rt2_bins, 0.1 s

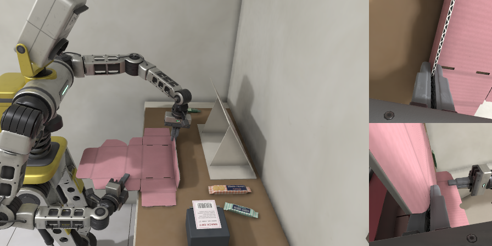R 322 -105 12, 35 94 0, 0 0 100, 3. L 519 96 62, -14 0 -99, -99 -1 14, 3. Base. Camera 432 -978 808, 10 85 -52, 99 -9 6

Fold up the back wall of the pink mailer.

0 128 128 128 128 128 128 255 128 128 128 128 128 128 200 128 128 128
